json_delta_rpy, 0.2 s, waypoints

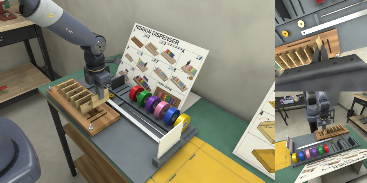R 468 16 111, 0 -1 -100, 0 -100 1, 6. Base. Camera 121 -549 637, 55 56 -61, 72 -70 1

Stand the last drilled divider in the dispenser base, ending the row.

{"arm": {"position": {"x": -30.2, "y": -5.2, "z": -9.3}, "rotation": {"roll": -0.1, "pitch": 0.3, "yaw": 0.0}, "grip": 0.00}, "base": {"forward": -0.2, "left": 0.0, "turn_left": 0.0}}
